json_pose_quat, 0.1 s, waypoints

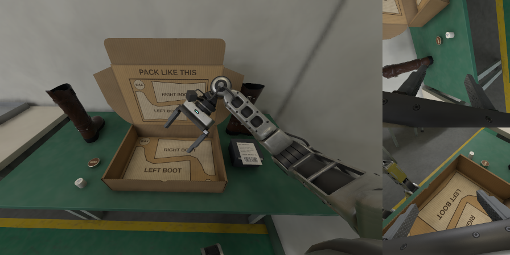R 427 -37 211, -22 71 -67, 81 52 29, 110. L 294 517 222, 64 -37 -67, -45 53 -72, 72. Base. Head -12 42. Camera 122 -17 526, 73 -15 -67, -21 -98 0
{"right": {"position": [0.427, -0.037, 0.211], "rotation": [0.271, -0.388, -0.828, -0.301], "gripper": 0.110}, "left": {"position": [0.294, 0.517, 0.222], "rotation": [0.243, -0.361, 0.840, -0.324], "gripper": 0.072}, "base": [0.000, 0.000, 0.000], "head": [-0.209, 0.733]}

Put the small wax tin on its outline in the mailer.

{"right": {"position": [0.427, -0.038, 0.211]}, "left": {"position": [0.301, 0.502, 0.206], "rotation": [0.304, -0.179, 0.897, -0.265]}, "head": [-0.205, 0.733]}
